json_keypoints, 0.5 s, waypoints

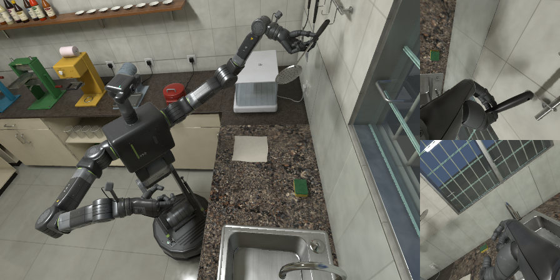R 470 -62 487, -25 92 -31, 97 26 0, 22, tips 17 21 106, 17 73 107, 6 43 74, -10 40 66, -22 39 60. L 446 712 738, 93 21 31, -25 -27 93, 7, tips 16 -34 124, 24 -56 126, 6 -57 125, -10 -43 55, -22 -42 51. Camera 990 -138 1206, -61 33 -72, 60 79 -15
{"right": {"points": [499.1, -172.0, 524.0, 449.4, -67.2, 487.0, 490.0, -56.2, 487.1], "thumb": [16.8, 21.0, 106.3], "index": [16.5, 72.8, 107.5], "middle": [6.3, 43.4, 74.0], "ring": [-9.8, 39.9, 65.9], "little": [-21.6, 38.8, 60.0]}, "left": {"points": [334.8, 686.1, 701.4, 442.7, 708.0, 751.1, 449.5, 715.4, 725.6], "thumb": [15.6, -34.1, 124.5], "index": [23.6, -55.7, 125.6], "middle": [6.1, -57.2, 124.8], "ring": [-9.9, -43.1, 55.5], "little": [-22.0, -42.1, 50.5]}}

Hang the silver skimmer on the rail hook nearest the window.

{"right": {"points": [498.7, -171.6, 524.1, 449.0, -66.7, 487.1, 489.6, -55.8, 487.3], "thumb": [17.2, 21.6, 106.5], "index": [16.5, 72.9, 107.4], "middle": [6.3, 43.4, 74.1], "ring": [-9.8, 39.9, 65.8], "little": [-21.4, 38.8, 60.0]}, "left": {"points": [333.5, 753.1, 647.6, 438.3, 734.2, 703.7, 446.0, 746.6, 690.0], "thumb": [19.6, -52.1, 118.5], "index": [22.3, -46.5, 122.7], "middle": [5.5, -48.1, 120.7], "ring": [-10.0, -43.3, 55.1], "little": [-21.6, -42.1, 50.6]}}
